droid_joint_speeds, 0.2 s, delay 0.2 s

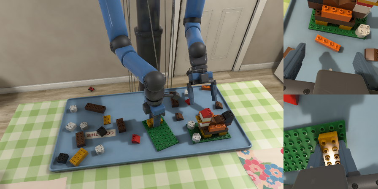R joints -21 14 84 1 -99 94, 479 -52 30, 0 1 -100, -95 -30 0, 31. L joints -13 -23 119 -12 -56 19, 424 176 71, 68 3 -73, 5 -100 0, 94. Torso joints 829. Base. Camera 975 -134 674, -72 5 -69, 10 99 -4

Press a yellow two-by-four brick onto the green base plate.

[0.00, 0.00, -0.01, 0.00, 0.01, 0.00, 0.55, 0.00, 0.00, 0.00, 0.00, 0.00, 0.00, 0.00, 0.000, 0.000, 0.000, 0.00]
